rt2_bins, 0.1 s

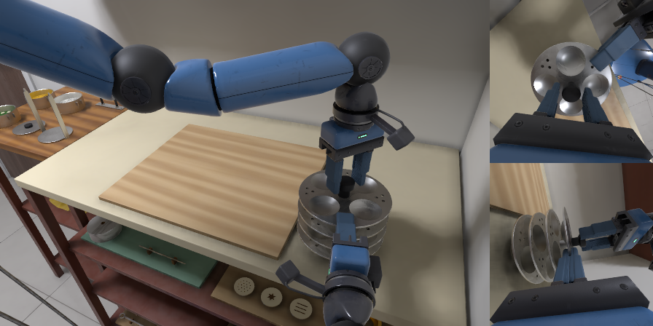R 629 -84 129, 59 81 0, 1 0 100, 3. L 672 -25 164, 1 0 -100, -100 5 -1, 44. Base. Camera 330 -399 550, 30 76 -57, 91 -41 -7

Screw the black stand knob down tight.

0 128 128 128 128 128 128 255 128 128 128 128 128 129 239 128 128 128
